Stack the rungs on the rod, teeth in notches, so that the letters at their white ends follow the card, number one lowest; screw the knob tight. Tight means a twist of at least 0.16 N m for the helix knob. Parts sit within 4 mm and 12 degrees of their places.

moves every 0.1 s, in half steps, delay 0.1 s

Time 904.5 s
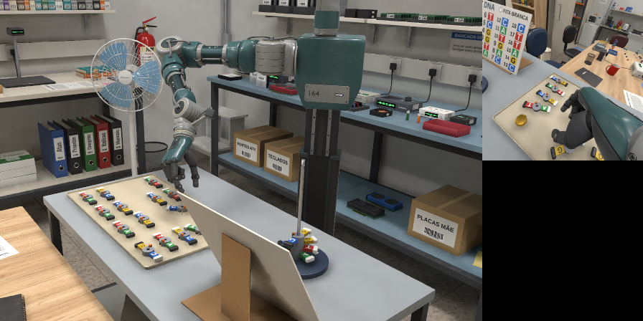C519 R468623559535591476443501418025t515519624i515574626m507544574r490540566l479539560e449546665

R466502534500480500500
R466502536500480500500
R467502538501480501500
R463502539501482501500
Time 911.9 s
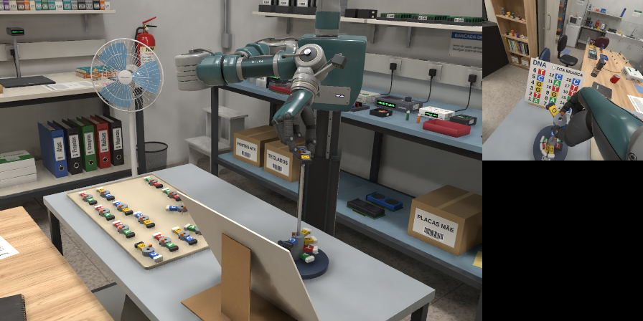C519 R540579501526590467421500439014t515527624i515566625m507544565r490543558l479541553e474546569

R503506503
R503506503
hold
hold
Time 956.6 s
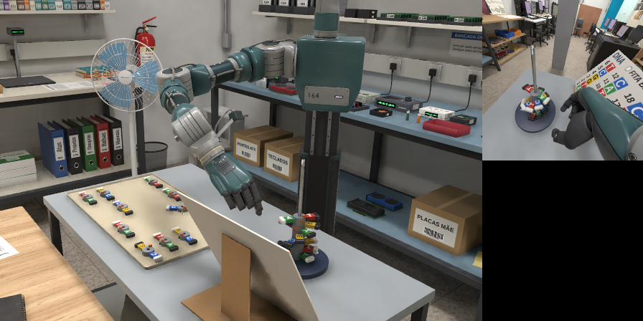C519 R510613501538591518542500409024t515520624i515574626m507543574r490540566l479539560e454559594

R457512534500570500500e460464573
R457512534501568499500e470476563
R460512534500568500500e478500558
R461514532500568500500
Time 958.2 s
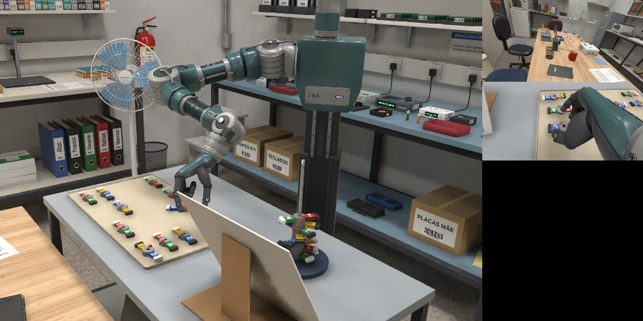C519 R474626525505590457401501489024t515520624i515574626m507543574r490540566l479539560e448566613

R487550513
R499526504
hold
hold
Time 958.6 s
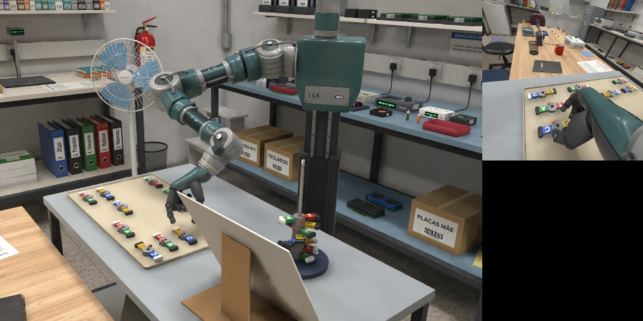C519 R471635527501591458400500497024t515520624i515574626m507543574r490540566l479539560e449569612

hold
R503510503i500498499e499496499
R504522501500498500500t500504500i500495499m500500499r500500499l500500499
R504536501t500501500i500498500m499500500r499500500l501500500
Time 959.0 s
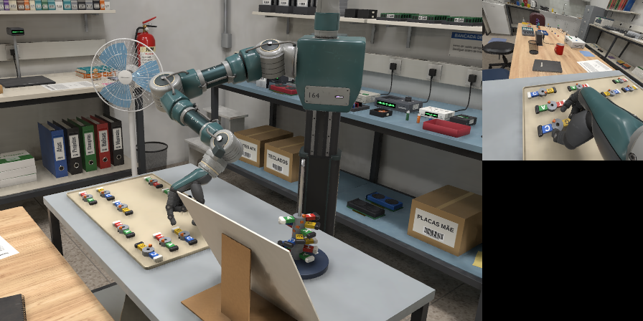C519 R471637527501591458400500497022t515521624i515572625m507543574r490540566l479539560e449569612

R504540501500496500500t500502500i500498500r500500499l500500499
R503532503t500503500i500497500m500500498r500500498l500500498
R501518501t500501500i500498500m500500501r500500501l500500501
Rt500504500i500497500r500500501l500500501
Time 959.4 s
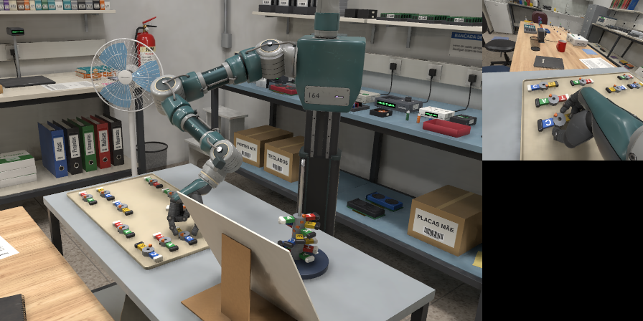C519 R471643527502591458400500495018t515524624i516569625m506543573r490540565l478539559e450572611

Ri500497500
Rt500504500i500496500
Rt500504500
Rt500502499m500500499l501500499
R501496501t500503499i500497499m500500497r500500497l501500498
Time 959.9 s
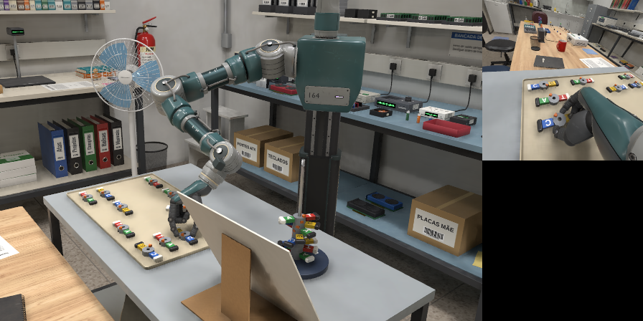C519 R471644527502591458400500495014t515527624i515568626m506543574r490540566l478539559e450572611

R503482503t500504499i500495499l501500497
R504462501m500500497r500500497
R514426497500492500500m500500497r500501498l500501498
R526400492500480500500r500501498e484456513
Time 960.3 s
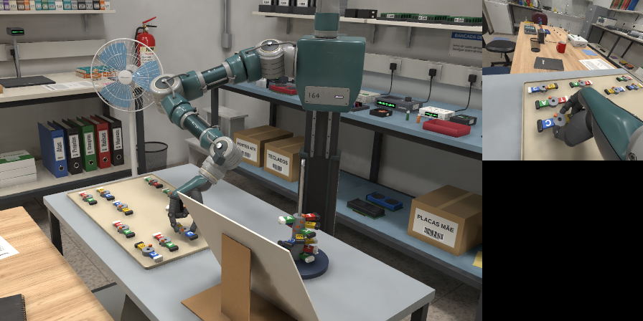C519 R472637527503591458400500493014t515526624i515567625m506543570r490540562l479540556e449569612

R540390483500460500500e481450521
R553400479500444500500e483452525
R557412475500432500500e487458527
R554420475500430500500
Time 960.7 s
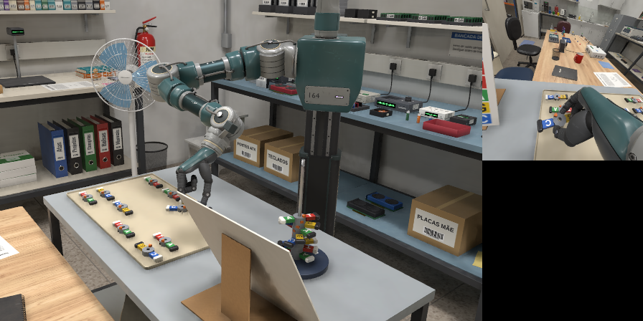C519 R481617523517591462408500460014t515526624i515567625m506543569r490541561l479540556e446560616

R553426476500430500500
R554428475500430500500
R554428475500428500500
R555426474500428500500
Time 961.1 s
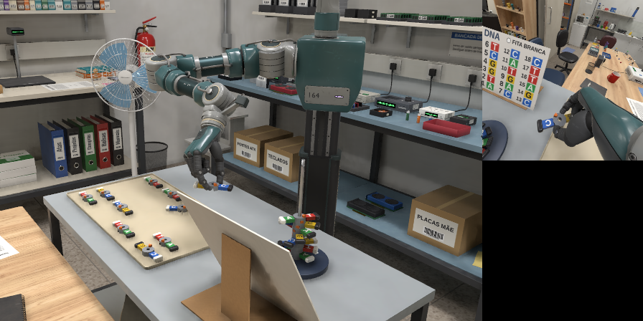C519 R492602518533591474438500422014t515526624i515567625m506543569r490541561l479540556e445554619

R555426474499430499500
R555426474499430499500e506474469
R555428474500430500500e509474458
R560428472500428500500
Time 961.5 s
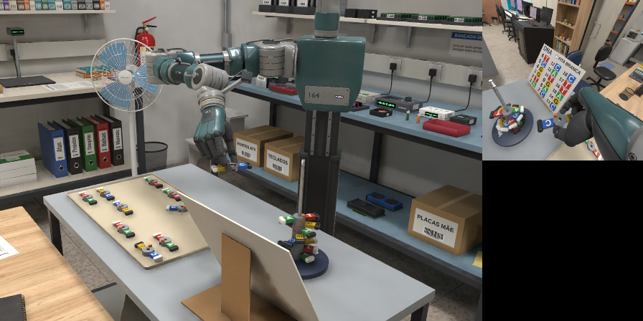C519 R503588513541591492481500402014t515526624i515567625m506543569r490541561l479540556e445549613

R574432470500428500500
R588436464500432500500
R604450460500446500500
R608466459499464499500
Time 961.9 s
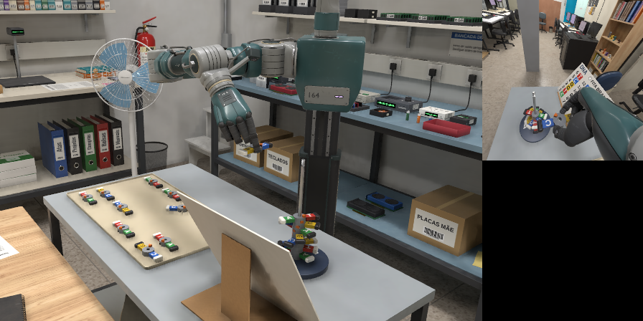C519 R519576507540591511526500403014t515526624i515567625m506543569r490541561l479540556e452547595

R589484468500482500500e540492430
R561494479500494500500e527490456
R533500490
R517500497
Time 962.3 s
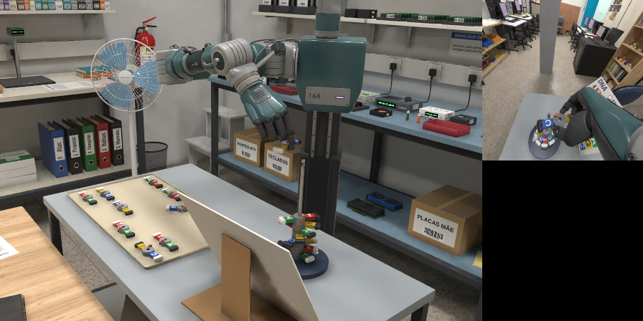C519 R532574501540591515534501406014t515526624i515567625m506543569r490541561l479540556e459545585

hold
hold
hold
Rt500508498i501492498m500501499r500501499l500500499
Rt501513497i502488497m500501498r500501498l500500498
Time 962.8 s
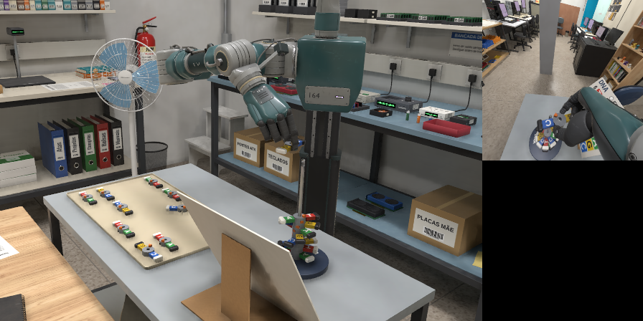C519 R533574501540591515534500406013t515527624i515566625m506544569r490541561l479540555e459546584

Ri502488497m500500497r500500497
Rm500500497r500501497l500501498
Rm500500497l500501498
Rr500501498l500501498
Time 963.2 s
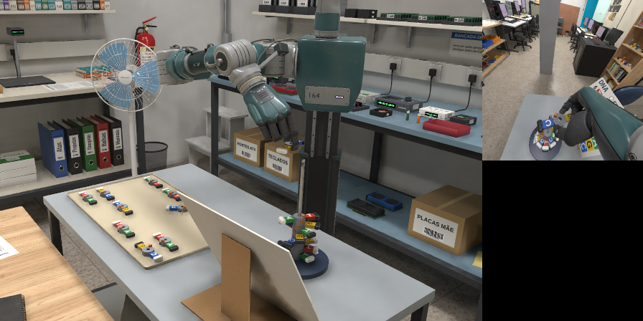C519 R533574501540591515534500406013t515528624i516566625m506544564r490542557l478541552e459546585

Rm500501498
R507502501
R514504500
R524508499
R534512498
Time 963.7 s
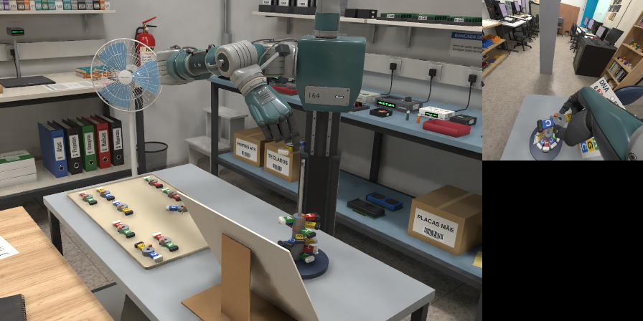C519 R534575501540591515534500406013t515528624i516566625m506545563r490542556l478542551e460546584

R534516498
R527518499
R514514500
R507512501
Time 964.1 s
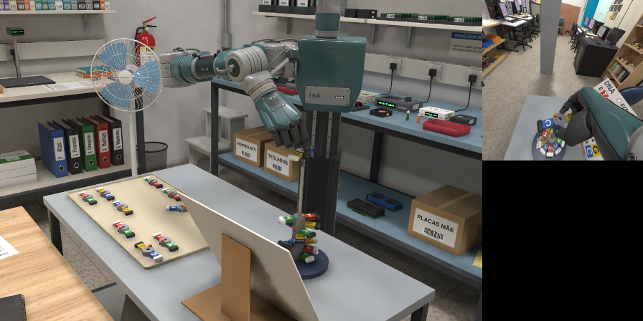C519 R539578500540591515534500406013t515528624i516566625m506545563r490542556l478542551e462547581

R504508501
R504506501
R504504501
R501506501
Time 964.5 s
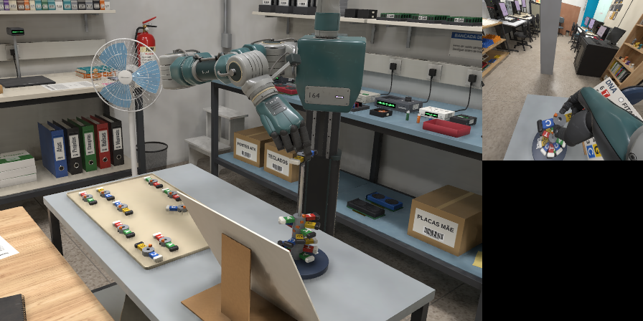C519 R540580500540591515534500406013t515528624i516566625m506545563r490542556l478542551e462548581

hold
hold
hold
R503522503
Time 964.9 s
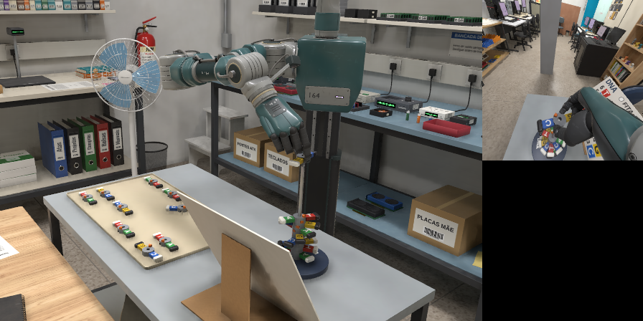C519 R539580500540591515534500406013t515528624i516566625m506545563r490542556l478542551e462548581

R504542501
R503540503
hold
hold
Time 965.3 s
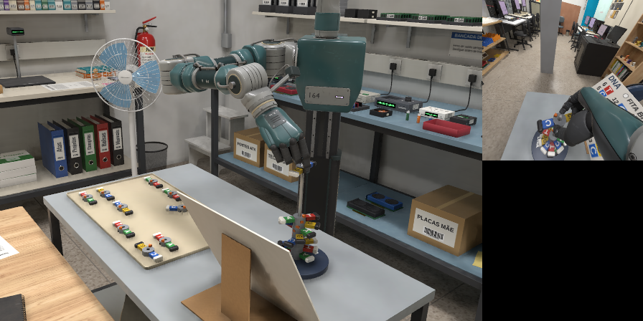C519 R539587500540591515534500406013t515528624i516566625m506545563r490542556l478542551e461551582

hold
R503514500
R503532500
R501562501500504500500e500522503
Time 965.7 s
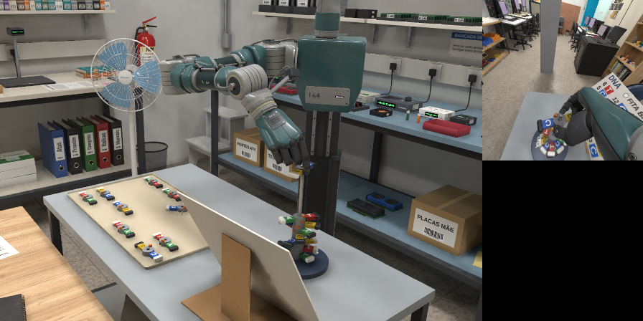C519 R540589500540591515534500406013t515528624i516566625m506545563r490542556l478542551e462553582

R501582501499506501500e499530507
R503596503499508501500e500540508
R503590503500506500500e501538507
R501566501
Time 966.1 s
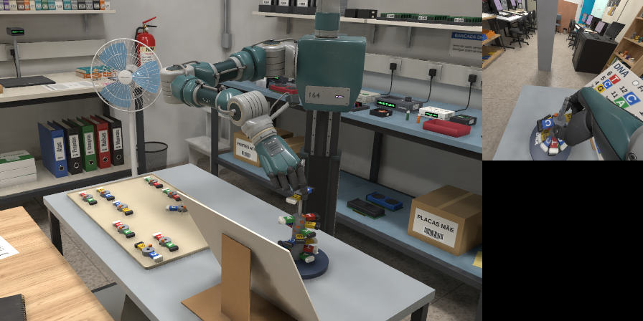C519 R540607500540591513530500404013t515527624i516566625m506545563r490542556l478542551e462559583

R501540501
R503520500
R503514500
R501510501
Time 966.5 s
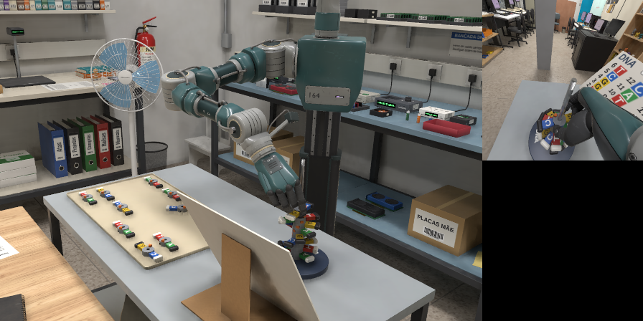C519 R540613500541591513529500404013t515527624i516566625m506545563r490542556l478542551e462562583

R501508501t501509498i501491498
Rt500503499i500497499
Rt500499500i500501500
Rt500499500
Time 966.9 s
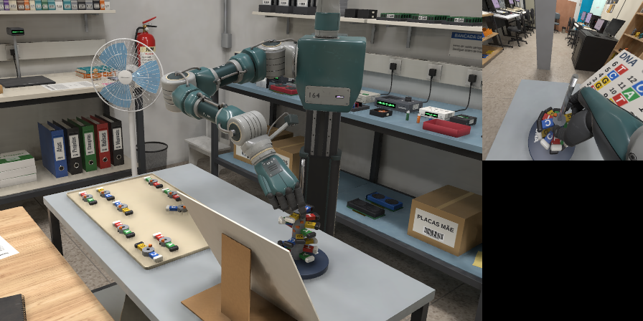C519 R540614500541591513529500404015t516526624i516567625m506545563r490542556l478542551e462562583

Rt500499500i500502500
Rt499498500i500502500
Rt499495500i500505500m500499502r500499501l500499501
Ri500505500m500499505r500499504l500498504
Rm500498507l500499503
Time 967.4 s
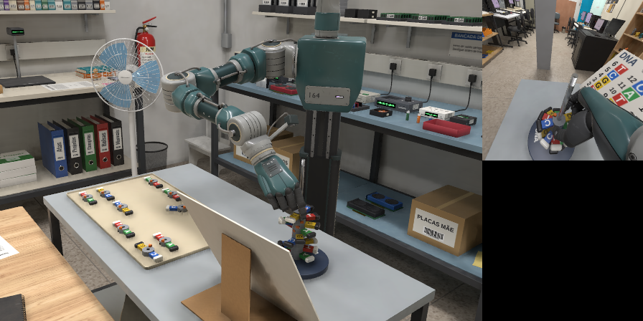C519 R539614500540591513529500404021t515522624i516571625m506544564r490542557l478541552e462562583

Rm500499507r500499507l501498503
Ri499501500m500500506l501498503
Rr500499504l501499503
hold
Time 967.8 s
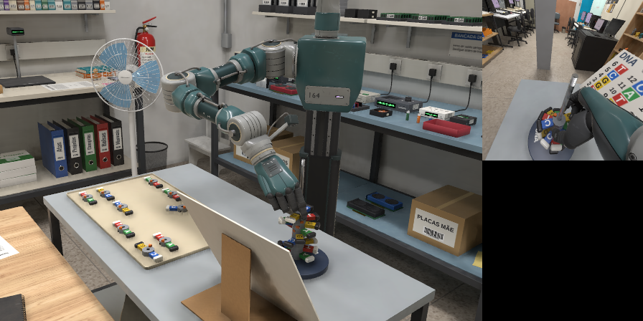C519 R539614500541591513529500404023t515520624i515574625m506543573r490540565l479538557e462562583

Rl500500501
Rl500500501
Rr500500501l500500501
R500492500
R493478499l500501501
R469462494
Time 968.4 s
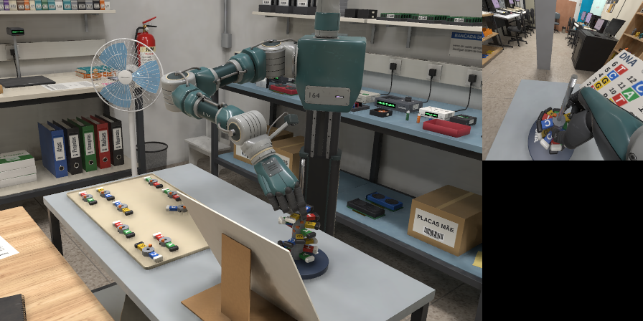C519 R539612500541591513529500404024t515520624i515574625m506543574r490540566l479539559e462562583

R438452488
R408458498500502500500
R389476522500504500500e457488562
R384498550500510500500e448492584
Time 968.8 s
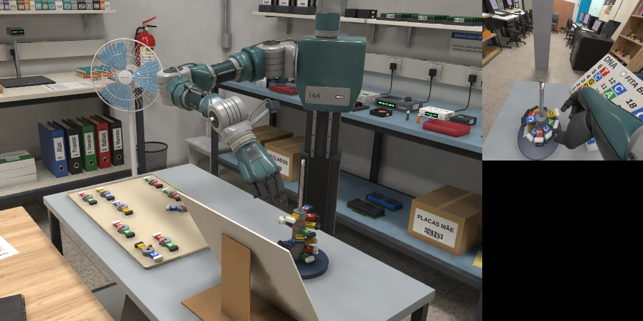C519 R522605500541591512528500404024t515520624i515574625m506543574r490540566l478539559e456559590

R382510568500516500500e447494603
R383516578500526500500e449490617
R383520581500538500500
R385520579500548500500
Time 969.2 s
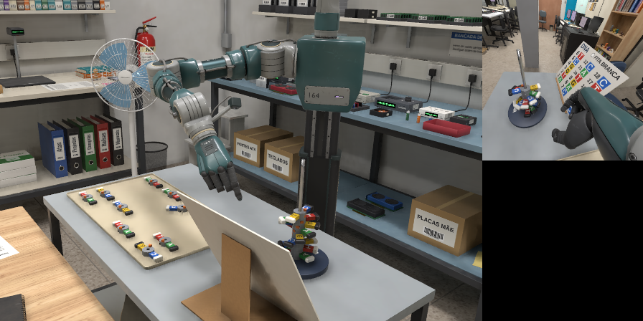C519 R498608514542590504511500401024t515520624i515574625m506543574r490540566l478539560e446556613

R385520579501554501500
R383518581501558501500
R385518582500560500500
R385518582500560500500
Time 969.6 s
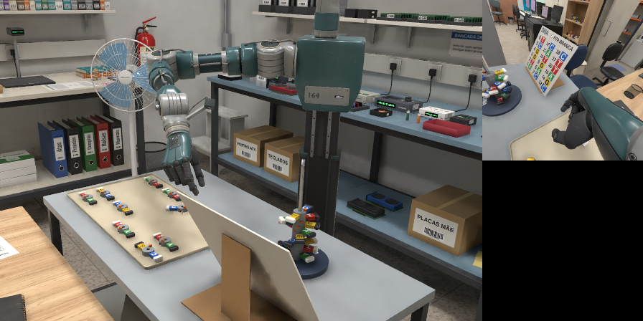C519 R474612529541590488472500404024t515520624i515574625m506543574r490540566l478539560e443551638

R386520581500560500500
R387518579501562501500
R389518581500562500500
R387518579500560500500
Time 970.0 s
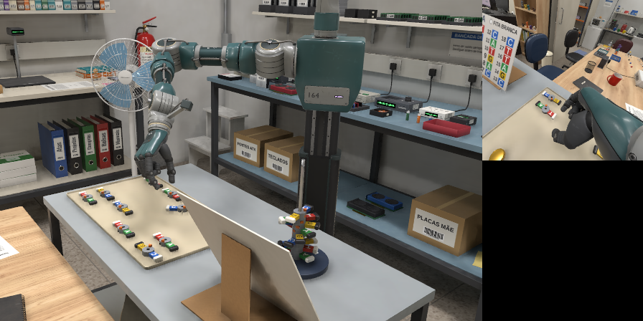C519 R451615544532591473435500424024t515520624i515574625m506543574r490540566l478539560e445545655

R386518581500560500500e514482554
R387518579500562500500
R387518579499562501500
R389520578500558500500
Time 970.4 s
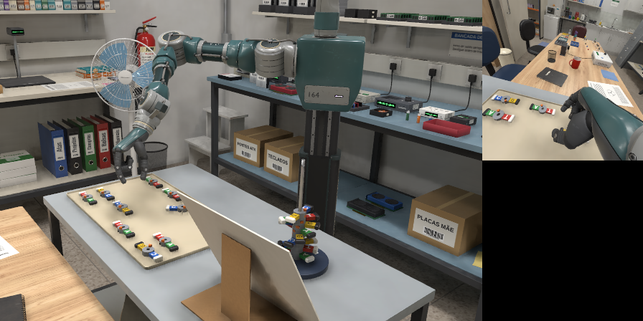C519 R427620560518590462410500457024t515520624i515574625m506543574r490540566l478539560e448542665

R387518577500554500500
R388516577501546501500
R388516577501536501500
R399526568500526500500
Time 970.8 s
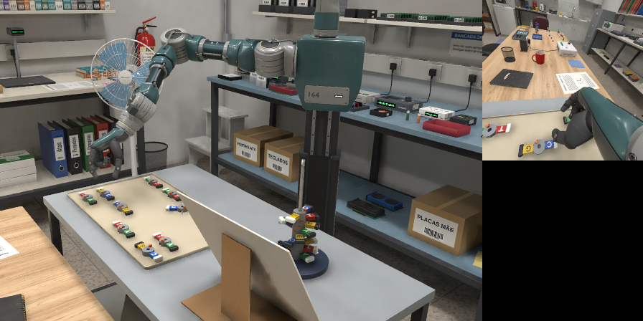C519 R404623575505591458401500488024t515520624i515574625m506543574r490540566l478539560e450540668

R420542556500516500500
R450552535
R477550517
R496534504500502503500
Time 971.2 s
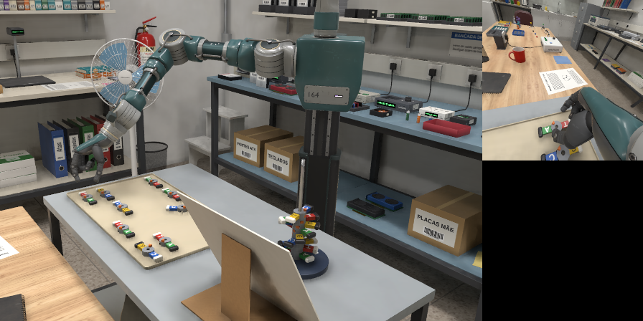C519 R391633583503591458400501495024t515520624i515574625m506543574r490540566l478539560e448542665

R503514500
R503502500
hold
hold
R504508499t500502500i500498500
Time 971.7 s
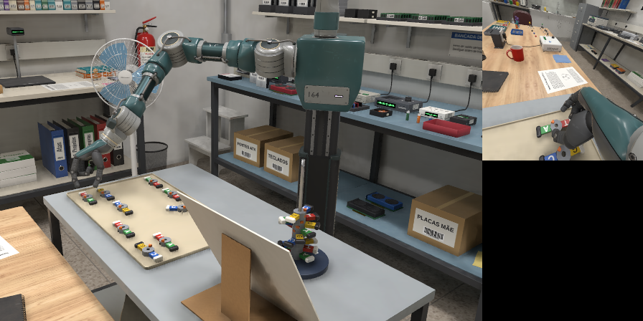C519 R391635583502591458400500496024t515520624i515574625m506543574r490540566l478539560e448542663

R509520497t501504500i501496500r500500499l501500499
R509534497t500501500i500498500r499500500l501500500
R506540497t500503500i500496500r500500499
R503534500t500499500i499500500r500501500
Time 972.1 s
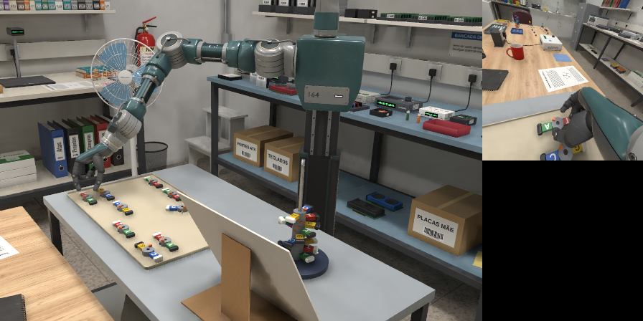C519 R392640582502591458400500496020t515523624i515571625m506543574r490540566l479539559e447544660

R501520501t500501500i500498500r500501500
Rt500504500i500495500
R503500503500500500500
Rt500504500i500495500
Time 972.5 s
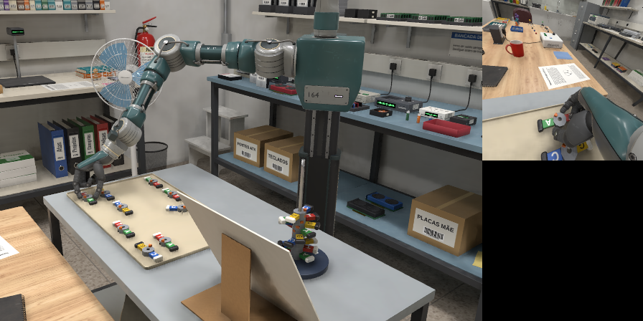C519 R392644582502591458400500496016t515525624i515568626m506543574r490541566l479539559e446545658

Rt500501500i500498500
Rt500503499i500495499m500500499r500500498l500500499
R503496500m500500497r500500497l500500498
R503488500t500505499i501494499r500500497l500500497
R504474501m500500497r500500497
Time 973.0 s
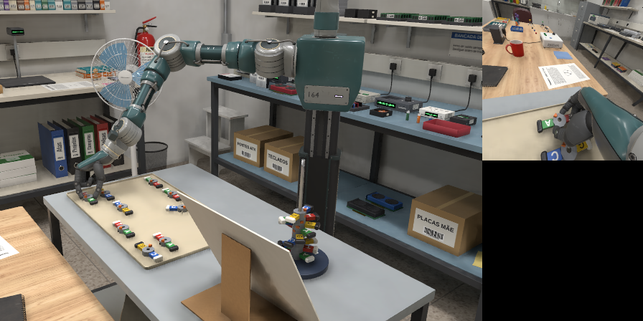C519 R392643582502591458400500496014t515526624i515566626m506543571r490541563l479539557e446545659

R510448499500498500500l500501498
R523422489500496500500m500500498r500501498e514484540
R548416472500488500500
R578422454500480500500
